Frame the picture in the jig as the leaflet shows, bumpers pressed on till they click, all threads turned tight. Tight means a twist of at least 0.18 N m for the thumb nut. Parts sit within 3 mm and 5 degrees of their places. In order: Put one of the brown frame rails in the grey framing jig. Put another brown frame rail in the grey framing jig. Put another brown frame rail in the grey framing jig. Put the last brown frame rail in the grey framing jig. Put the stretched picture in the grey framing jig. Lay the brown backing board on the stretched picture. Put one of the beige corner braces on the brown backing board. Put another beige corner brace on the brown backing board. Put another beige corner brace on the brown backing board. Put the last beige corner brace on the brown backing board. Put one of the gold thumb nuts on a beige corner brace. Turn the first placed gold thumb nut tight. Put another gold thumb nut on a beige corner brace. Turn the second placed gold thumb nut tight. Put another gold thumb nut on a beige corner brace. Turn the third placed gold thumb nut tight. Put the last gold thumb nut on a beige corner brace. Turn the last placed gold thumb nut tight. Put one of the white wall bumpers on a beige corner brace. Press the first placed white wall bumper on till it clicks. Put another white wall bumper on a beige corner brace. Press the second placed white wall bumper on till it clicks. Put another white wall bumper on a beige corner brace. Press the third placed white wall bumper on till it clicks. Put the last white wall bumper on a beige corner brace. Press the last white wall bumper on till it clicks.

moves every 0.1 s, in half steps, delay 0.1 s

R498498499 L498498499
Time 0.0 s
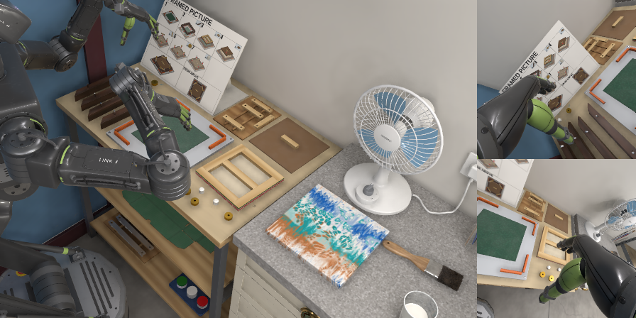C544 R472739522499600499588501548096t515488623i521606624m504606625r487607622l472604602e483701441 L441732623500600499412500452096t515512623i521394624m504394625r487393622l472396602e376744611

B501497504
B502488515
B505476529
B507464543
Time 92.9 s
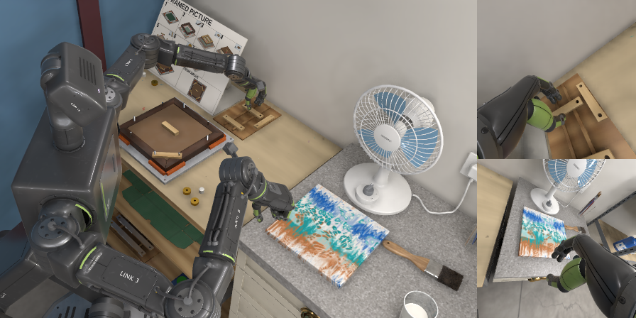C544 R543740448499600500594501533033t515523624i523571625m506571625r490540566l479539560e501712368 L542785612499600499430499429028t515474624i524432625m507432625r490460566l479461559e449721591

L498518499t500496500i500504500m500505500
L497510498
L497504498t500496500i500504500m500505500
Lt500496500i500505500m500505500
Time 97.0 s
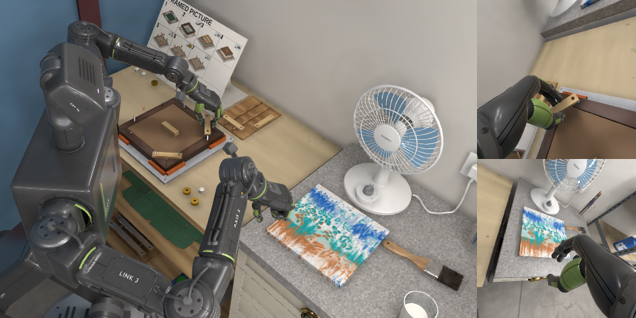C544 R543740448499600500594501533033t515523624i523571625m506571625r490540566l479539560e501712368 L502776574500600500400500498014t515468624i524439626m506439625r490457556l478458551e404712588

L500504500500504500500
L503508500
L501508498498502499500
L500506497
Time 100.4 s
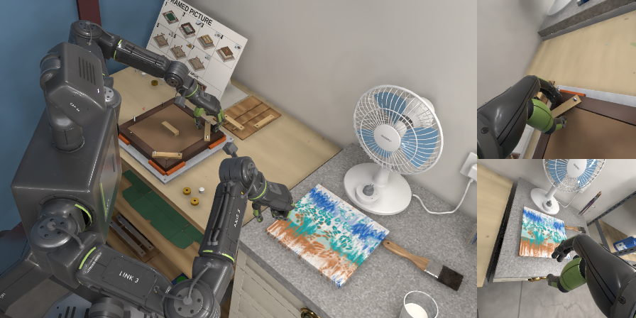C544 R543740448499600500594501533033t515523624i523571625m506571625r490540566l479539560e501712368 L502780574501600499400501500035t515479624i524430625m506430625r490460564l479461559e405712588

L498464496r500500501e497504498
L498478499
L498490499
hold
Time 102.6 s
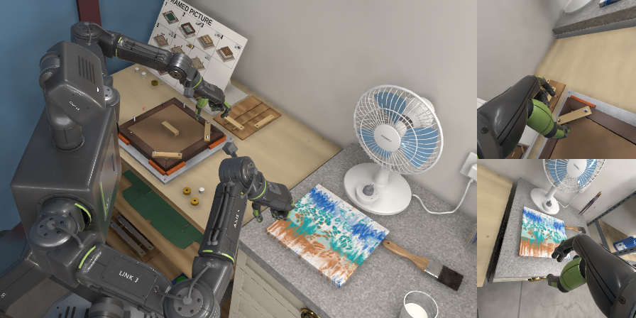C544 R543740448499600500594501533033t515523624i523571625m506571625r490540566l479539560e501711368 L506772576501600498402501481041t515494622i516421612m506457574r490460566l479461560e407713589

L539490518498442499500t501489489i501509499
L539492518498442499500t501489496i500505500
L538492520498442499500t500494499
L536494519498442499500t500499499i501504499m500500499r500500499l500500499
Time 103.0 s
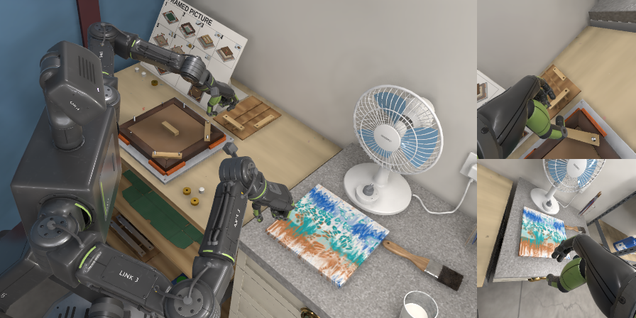C544 R543740448499600500594501533033t515523624i523571625m506571625r490540566l479539560e501711368 L516770581503600497421500438020t517478607i517431608m506457574r490460566l479461560e424715592

L538496517498442499500t500499500i500501500m500499500r500499500l501500500
L538498517500444497500m500500501r500500501
L539502518500442497500t500500499i500500499m500500501r500500501
L539506518500442497500t501497498i501504498m500500499r500500499l500500499
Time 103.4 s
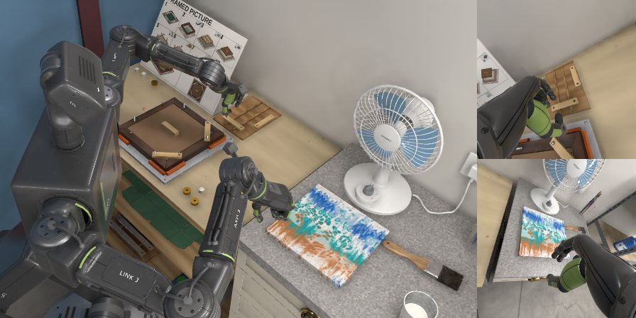C544 R543740448499600500594501533033t515523624i523571625m506571625r490540566l479539560e501711368 L525770585505600497455500411017t516477607i517432608m506457574r490460566l479461560e440717592

L538512517500444497500t501498500i500499500m500499500r499500500l499500500
L538516517500444497500m500500501
L538518517500442497500t500499501m500500501
L538520517501442498500l501500500
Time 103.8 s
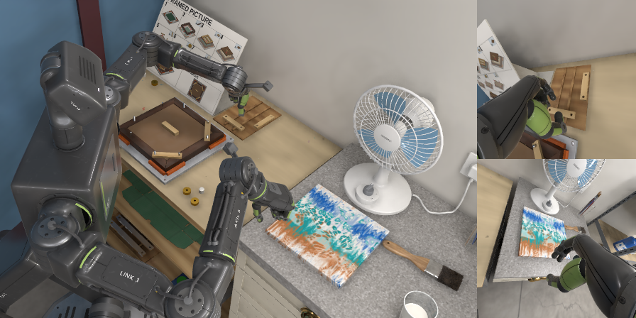C544 R543740448499600500594501533033t515523624i523571625m506571625r490540566l479539560e501711368 L532773589508600499491500400016t517475606i517432607m506456574r490460566l478461560e453719590

L536522519502444497500r501500500l501500500
L538522517502444497500e577512461
L538524517502444497500e580514454
L538522517502444497500e578514447
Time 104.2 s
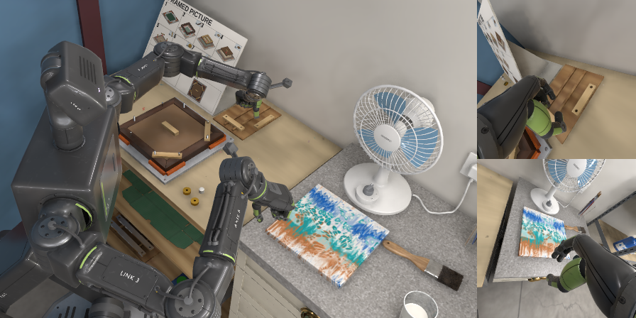C544 R543740448500600500594501533033t515523624i523571625m506571625r490540566l479539560e501711367 L541779594509600503534500406015t517474607i517432608m506456575r490460566l479461560e470722582

L532524515501450498500
L527522514502458497500
L518520509502472497500
L509514505501484498500
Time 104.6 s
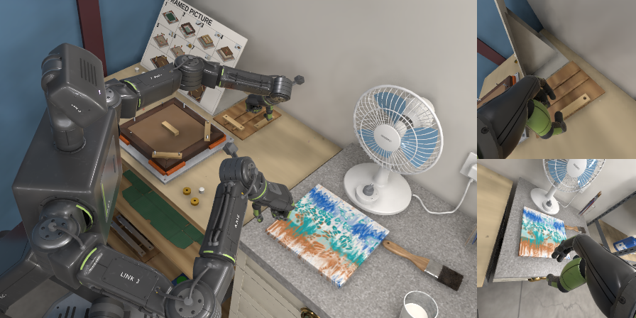C544 R543740448499600500594501533033t515523624i523571625m506571625r490540566l479539560e501712368 L549784597508599507566500425015t517474607i517432608m506456575r490460566l479461560e485726571

L502506501501492498500
hold
hold
hold
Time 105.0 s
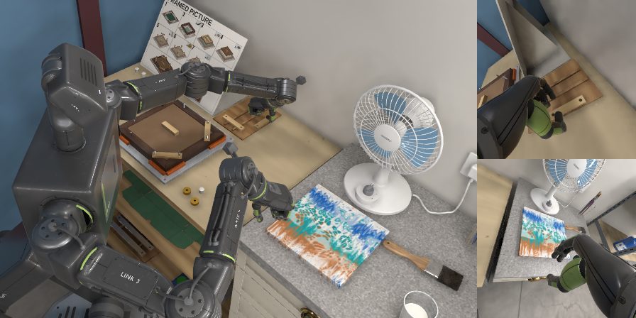C544 R543740448499600500594501533033t515523624i523571625m506571625r490540566l479539560e501712368 L550787598509599508572500430015t517474607i517432608m506456575r490460566l479461560e489727567

hold
hold
L497496498
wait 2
L497506498
L495518496
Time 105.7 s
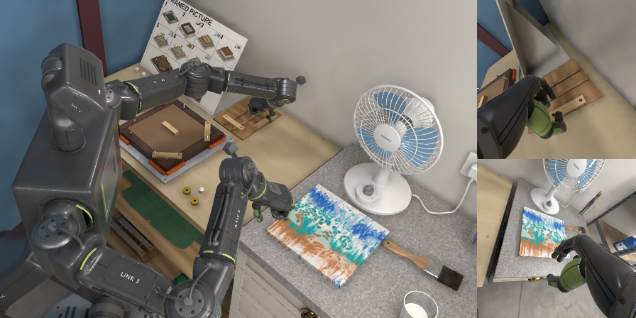C544 R543740448499600500594501533033t515523624i523571625m506571625r490540566l479539560e501712368 L550787598509599509571500430015t517474607i517432608m506456575r490460566l479461560e489727567

L495528496
L497532498
L497528498
L498518496t500495500i500505500
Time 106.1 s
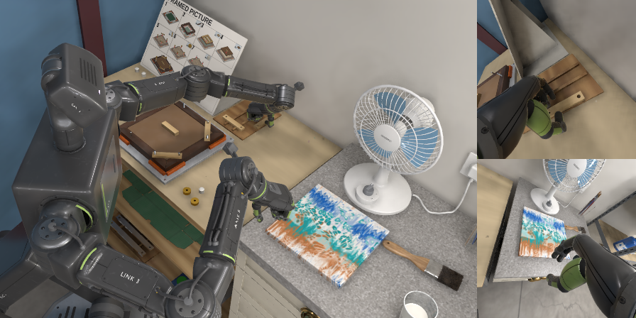C544 R543740448499600500594501533033t515523624i523571625m506571625r490540566l479539560e501712368 L550794598508599508572500430015t517474607i517432608m506456575r490460566l479461560e489730566

L500508497
L498504499i500505500
Li500505500
Lt500499500i500505500
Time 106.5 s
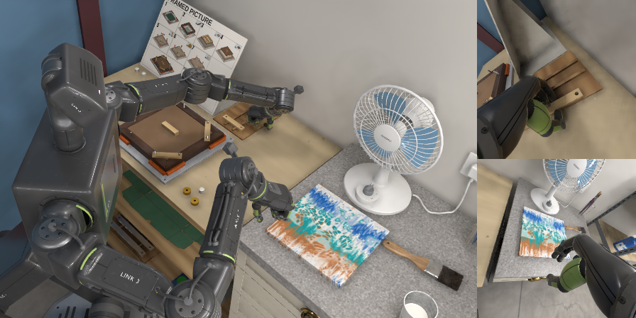C544 R543740448499600500594501533033t515523624i523571625m506571625r490540566l479539560e501712368 L550796598509599509571500430008t517469607i518437608m506456574r490460566l479461560e490732565

Lt500503500i500501500
Lt500500498i500502498m500500499r500500499l500500499
Lt501496497i501503497m500500497r500500497l500500497
Li501505498
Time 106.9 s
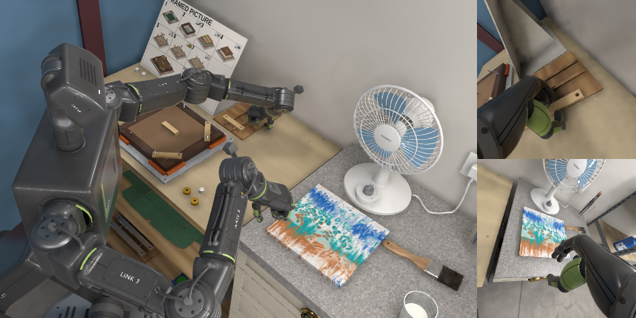C544 R543740448499600500594501533033t515523624i523571625m506571625r490540566l479539560e501712368 L550796598509599508571500430008t517471606i518439607m506456574r490460566l479461559e490732565

L497496498m500500497r500500497l501500497
Lt500496499i501507498m500500497r500500497
Lt500495499m500500497l501499498
L497488498m500500497r500500497l500500498
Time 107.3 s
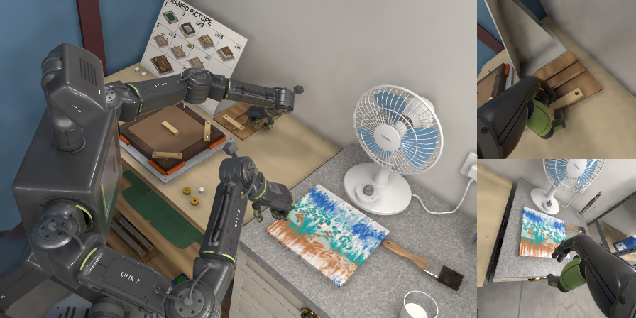C544 R543740448499600500594501533033t515523624i523571625m506571625r490540566l479539560e501712368 L550796598509599509571500430006t518469606i518439608m506456570r491460562l479461556e490732565

L497478498500502500500
L496460489500506500500m500500497r499500497l500500498
L492442478499514502500
L485428460499526502500m500500497r500499498l500499498
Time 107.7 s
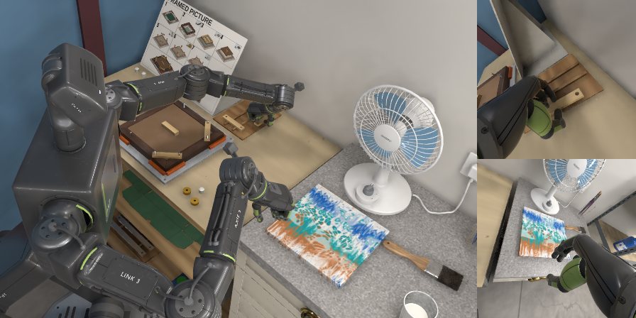C544 R543740448499600500594501533033t515523624i523571625m506571625r490540566l479539560e501712368 L549789596509599508568500426006t518469607i518439608m506456566r490460558l479460553e487728569

L481424444499540502500e461462543
L476428430498550503500
L473434422499556504500m500499499r499499499l500499499
L473440418499558504500
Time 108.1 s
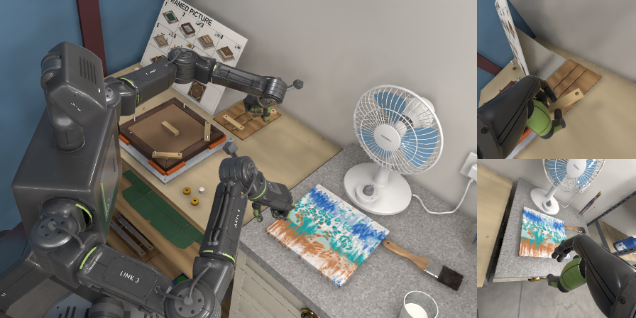C544 R543740448499600500594501533033t515523624i523571625m506571625r490540566l479539560e501711368 L546775584509599505543500410006t518469607i518439608m506456564r491459557l479459552e479722576

L473440415498560506500
L475444416498560506500m500499499r500498499
L475446416499560504500
L475448416499560504500
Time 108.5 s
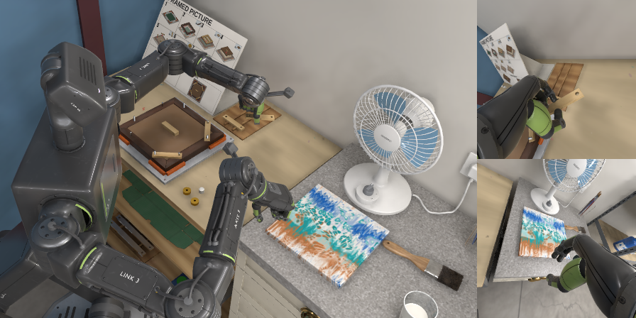C544 R543740448499600500594501533033t515523624i523571625m506571625r490540566l479539560e501711368 L539762564507600500495501400007t518469607i518439608m506455563r490457556l478459551e471718582

Re500500500 L473450415499560504500e491478505
L475452416499558504500e496480502
L475454416500558503500e501484498
L475458416500560503500e502486497
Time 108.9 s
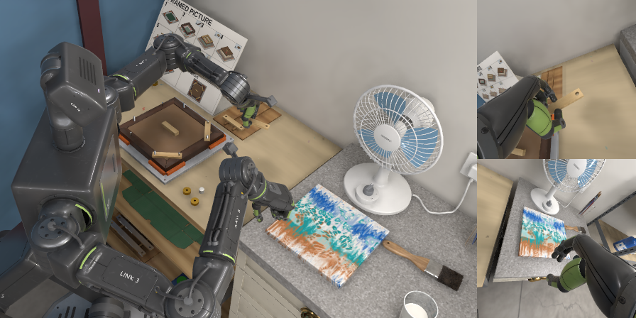C544 R543740448499600500594501533033t515523624i523571625m506571625r490540566l479539560e501711368 L534753549504600498457500410007t518469607i518439608m506455562r490457556l478459551e469715583

L475460416502560504500e505482497
L473464415502560504500e511486493
L473464418500558503500e512486492
L476468425500554503500e512486492
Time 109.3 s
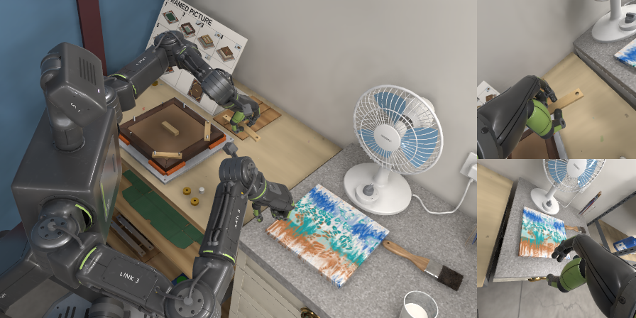C544 R543740448499600500594501533033t515523624i523571625m506571625r490540566l479539560e501711368 L528745531501600499422500437007t518469607i518439608m506455562r490457556l478459551e471711582

L479474433502546501500e513484490
L484482449502534501500e512488492
L488486467502522501500e509496495
L494490485500510500500
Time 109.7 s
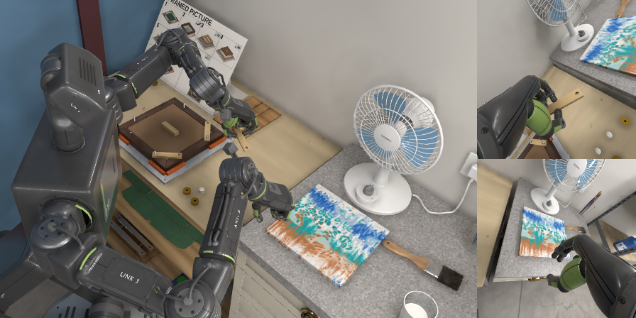C544 R543740448499600500594501533033t515523624i523571625m506571625r490540566l479539560e501712368 L525740518500600500407500464007t518469607i518439608m506455562r490457556l478459551e474708580

L497498495
hold
hold
hold
Lt499495497i501507496 B500500506
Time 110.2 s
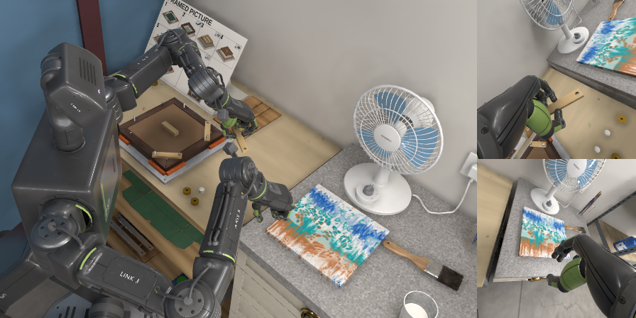C544 R543740448499600500594501533033t515523624i523571625m506571625r490540566l479539560e501711368 L524740517500600500406500466007t518469607i518439608m506455562r490457556l478459551e474708579

B500500516
B500500527
B500500538
B500500548
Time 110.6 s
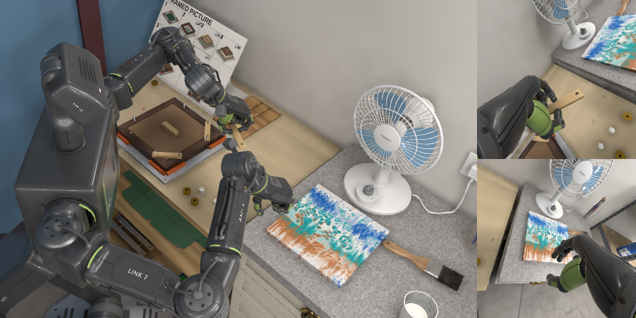C544 R543740455499600500592501539033t515523624i523571625m506571625r490540566l479539560e505711371 L521740523500600500408500461007t517469606i518439608m506455562r490457556l478459551e469708582

B499500557
B499500564
B500500570
B500501575
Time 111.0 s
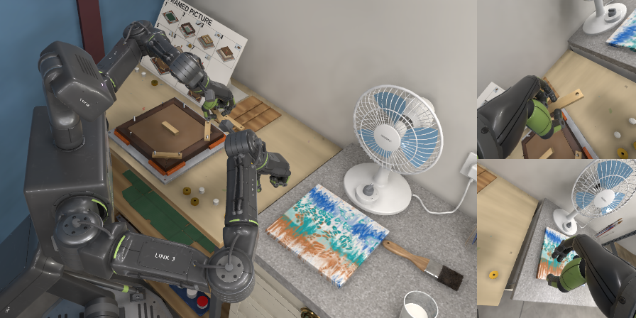C544 R542740477499600500584501555033t515523624i523571625m506571625r490540566l479539560e518711386 L507740540500600500416500445007t517469606i518439608m506455562r490457556l478459551e447708588

B500501578
B499500579
B499500578
B500500576
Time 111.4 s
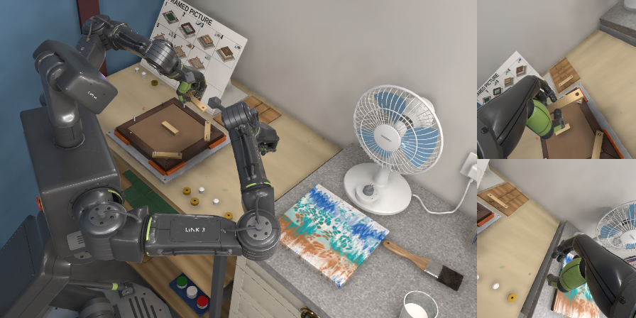C544 R534740505499600499569501573033t515523624i523571625m506571625r490540566l479539560e532711411 L486740558500600500431500427007t517469606i518439608m506455562r490457556l478459551e417708591

B500500572
B499500566
B499500558
B500500550
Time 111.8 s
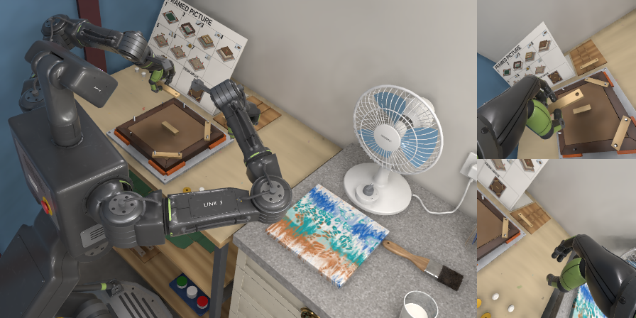C544 R522740528500600499552501585033t515523624i523571625m506571625r490540566l479539560e539711436 L463740570500600500448500415007t517469606i518439608m506455562r490457556l478459551e388708587

B500500541
B500500530
B500500518
B500500508
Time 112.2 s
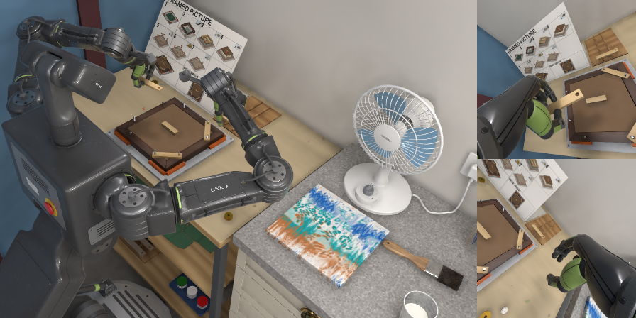C544 R513740538500600499542501591033t515523624i523571625m506571625r490540566l479539560e541711451 L450740574500600500458500409007t517469606i518439608m506455562r490457556l478459551e372708582

hold
hold
L500498497
R500506497e500508500 L500506497e500508500
R500520497e500522500 L500520497e500522500
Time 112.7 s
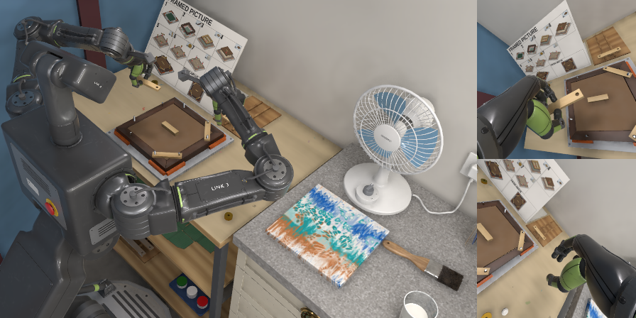C544 R513740539500600499542501591033t515523624i523571625m506571625r490540566l479539560e541711453 L450740574500600500459500409007t517469606i518439608m506455562r490457556l478459551e370708581

R500536497e499538502 L500534497e500538500
R500546497e499548502 L500544497e500548500
R500554497e500554500 L500554497e500552500
R500552497e500552500 L500554497e499552502
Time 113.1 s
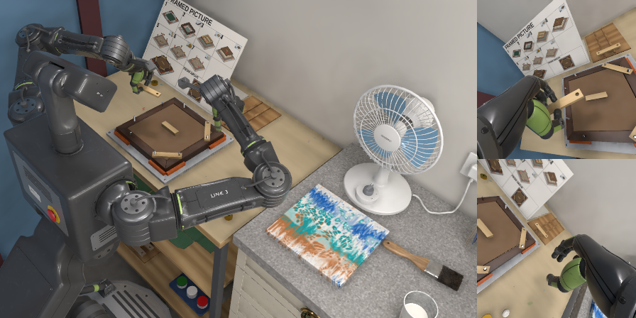C544 R513749539500600499542501591033t515523624i523571625m506571625r490540566l479539560e541722453 L450749574500600500459500409007t517469606i518439608m506455562r490457556l478459551e370718581

R500544497e500544500 L500544497e500546500
R500540497e500542500 L498538499e500542500
R500536497e499540502 L500536497e500538500
R500536497e499540502 L500536497e500540500
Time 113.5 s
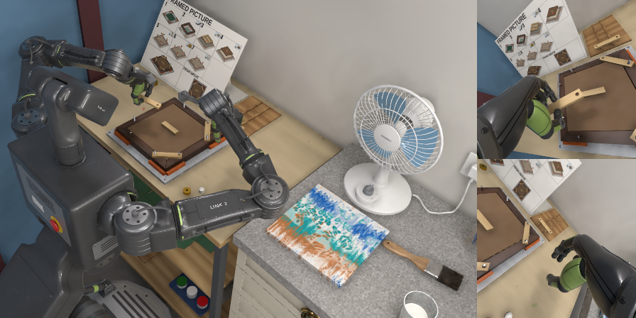C544 R513759539500600499542501591033t515523624i523571625m506571625r490540566l479539560e541731453 L450759574500600500459500409007t517469606i518439608m506455562r490457556l478459551e370728581

R498538499e499542502 L500538497e502544501
R498534499e499536502 L501532498e502538501
R501520498e499526502 L501520498e503528500
hold
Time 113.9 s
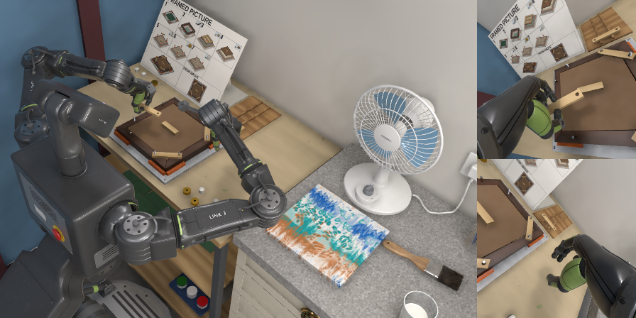C544 R512767539500600499542501591033t515523624i523571625m506571625r490540566l479539560e541739453 L450767574500600500459500409007t517469606i518439608m506455562r490457556l478459551e370736581

hold
hold
hold
hold
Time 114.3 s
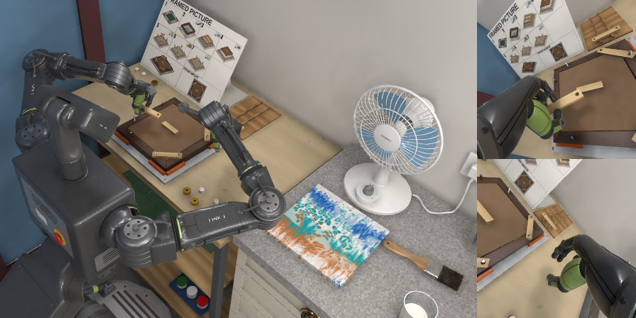C544 R513767539500600499542501591033t515523624i523571625m506571625r490540566l479539560e541739453 L450767574500600500459500409007t517469606i518439608m506455562r490457556l478459551e370736581

L507500511500494497500
L516500528500488497500
L529504551498478496500
L540508572498470493500
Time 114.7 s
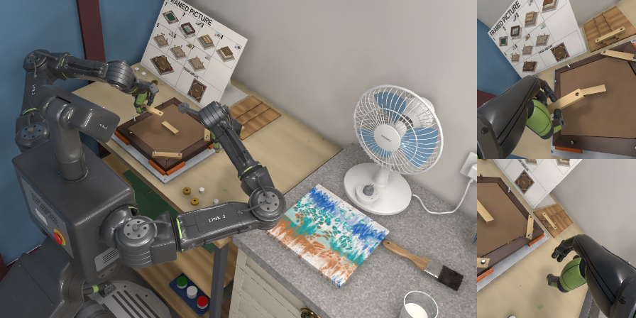C544 R513767539500600499542501591033t515523624i523571625m506571625r490540566l479539560e541739453 L451768577501600500463500407007t517469606i518439608m506455562r490457556l478459551e372736581

L548516587499464489500
L550524591500462487500e543508506
L543532580500466490500
L533532562501474493500t499496498
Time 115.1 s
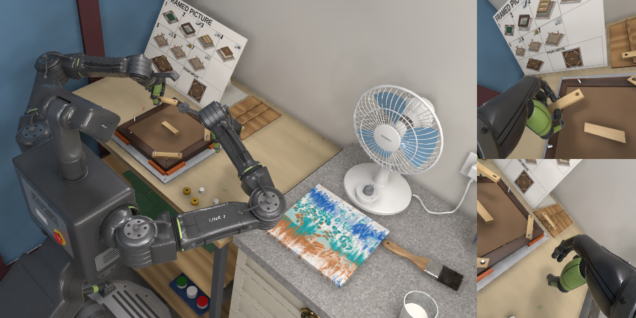C544 R513768539500600499542501591033t515523624i523571625m506571625r490540566l479539560e541739453 L462772595508600498487499401007t517469606i518439608m506455562r490457556l478459551e380738583

L521530537502482494500
L511520519501490496500
L503508505
L500500500
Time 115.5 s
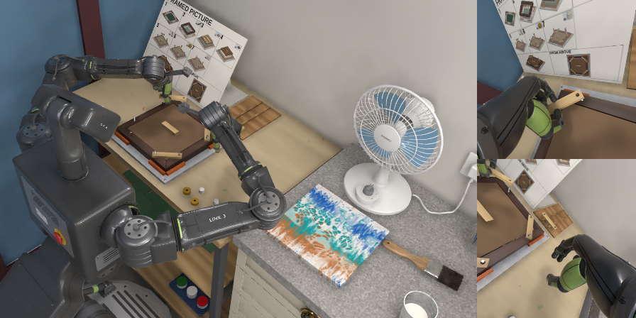C544 R513768539500600499542501591033t515523624i523571625m506571625r490540566l479539560e541739453 L467778605512599499502499400007t517469606i518439608m506455562r490457556l478459551e385741583

L500498497503500500500
hold
hold
hold
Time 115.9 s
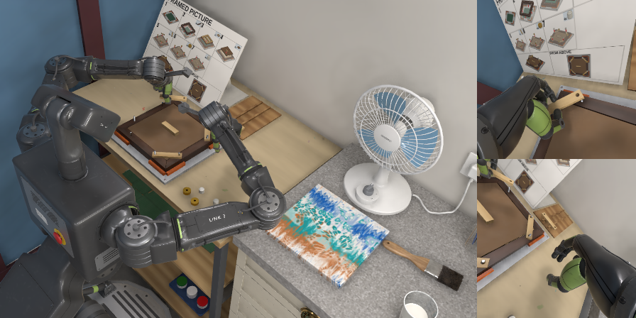C544 R513768539500600499542501591033t515523624i523571625m506571625r490540566l479539560e541739453 L467779605512599500501500400007t517469606i518439608m506455562r490457556l478459551e385741583

hold
L498498499
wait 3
L500508497501496496500
L500516497500494490500
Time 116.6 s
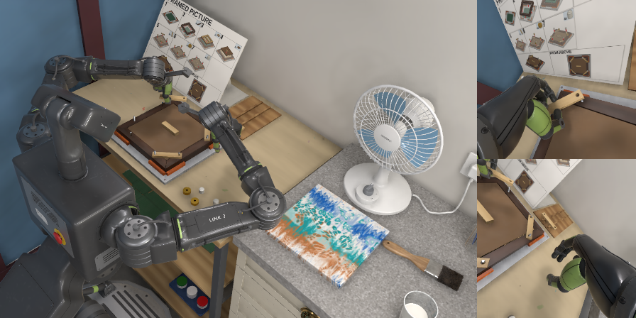C544 R513768539500600499542501591033t515523624i523571625m506571625r490540566l479539560e541739453 L467779605512599500502500400007t517469606i518439608m506455562r490457556l478459551e385742583

L498516499502496491500
L498508499
L500508497
R500498497 L500508497
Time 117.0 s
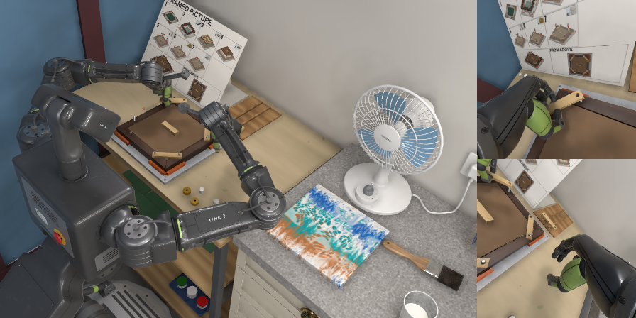C544 R513768539500600499542501591033t515523624i523571625m506571625r490540566l479539560e541739453 L467782605517599501504501400007t517469606i518439608m506455562r490457556l478459551e383744583

L500510497
L500510497
L500510497
L501510498
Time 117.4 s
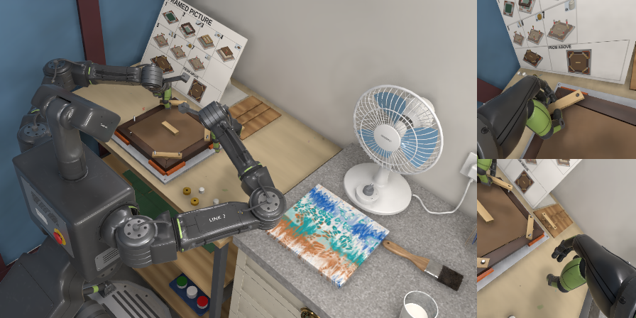C544 R513768539500600499542501591033t515523624i523571625m506571625r490540566l479539560e541739453 L467785605517599501504501400007t517469606i518439608m506455562r490457556l478459551e383745583

L500510500
L498508499
L498504499
L500500497
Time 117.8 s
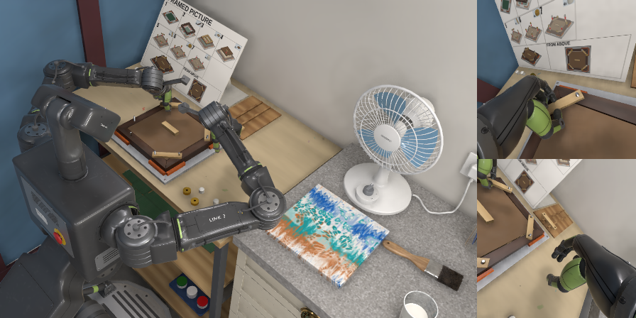C544 R513768539500600499542501591033t515523624i523571625m506571625r490540566l479539560e541739453 L467787605517599501504501400007t517469606i518439608m506455562r490457556l478459551e383746583

hold
hold
Lt500498499i501504498
L500498497t501500500i500501500
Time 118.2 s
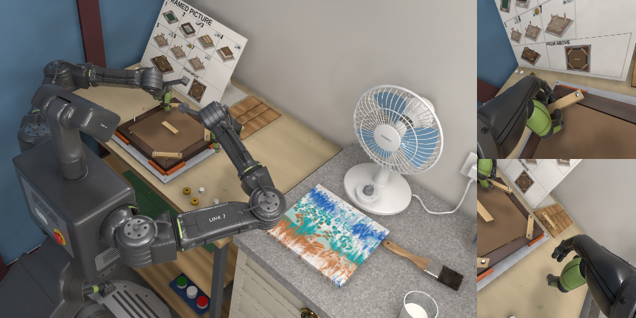C544 R513768539500600499542501591033t515523624i523571625m506571625r490540566l479539560e541739453 L467788605517599501504501400007t517469606i518439608m506455562r490457556l478459551e383746583

Lt500502500i500498500
Lt499505500i499496500
Lt499508500i499492499m500501503r500501502l500501501
Lt500506500m500501506r500503503l501503503
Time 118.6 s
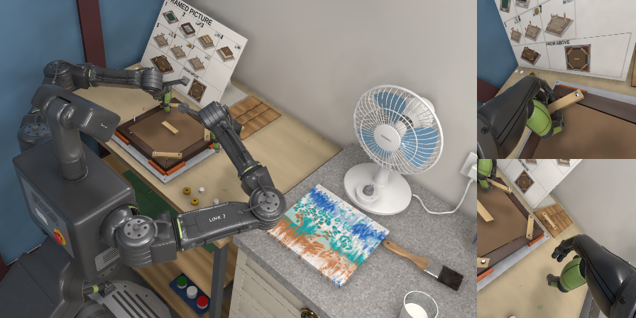C544 R513768539500600499542501591033t515523624i523571625m506571625r490540566l479539560e541739453 L467788605517599501504501400012t517472606i517436608m506455563r490457556l478459551e383746583

Lt500502500r500502506l501502505
L501490498i500499500m500500506r500501504
L502476497m500500505l500500502
L514458496500506503500m500501505r500500502l500500502
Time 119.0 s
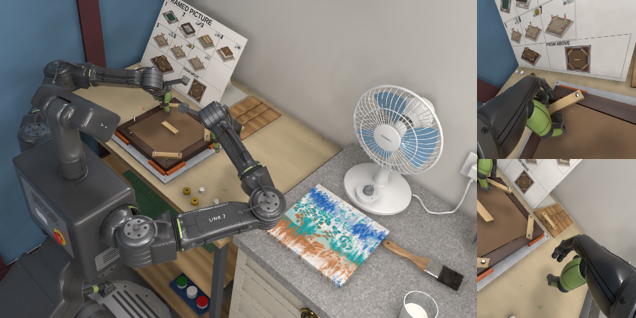C544 R513768539500600499542501591033t515523624i523571625m506571625r490540566l479539560e541739453 L467787605517599501504501400018t517476607i517430608m506456570r490460561l479461556e383746583

L535448492499514504500
L564448487501526506500t500498499i500502499r500500504l501500503e551470500
L592458484502538507500t501496499i501504499m500500498r500500501l501499501
L611472479503546510500t500499500i500501500m500500501r500500502l500500502
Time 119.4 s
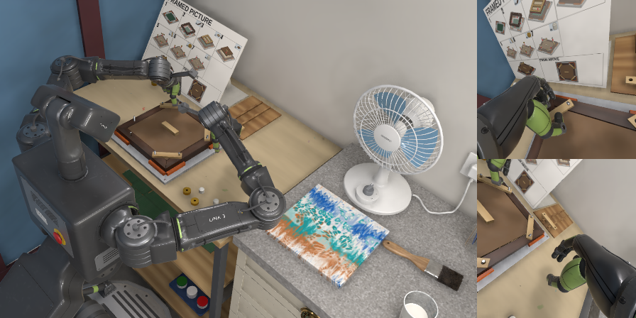C544 R513768539500600499542501591033t515523624i523571625m506571625r490540566l479539560e541739453 L480776603513599499486501401015t517474606i517432607m506457573r490460565l479461559e394740583

L621486476503548510500t500497500i500502500m500500499r500500499l500499500
L625500477504550508500t500501501i499499501m500500501r500500501l500500501
L623512477504550508500r500500501e599502471
L613526477504548508500i500499500e593506467
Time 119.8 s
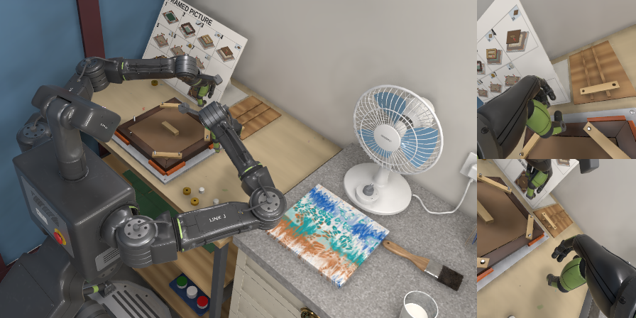C544 R513768539500600499542501591033t515523624i523571625m506571625r490540566l479539560e541739453 L507776598504600497451499413014t517473607i517432608m506457574r490460565l479461559e415739578

L597538480506540505500t500501500e576514466
L574542484505532504500
L547532489503520502500
L525522494503510500500
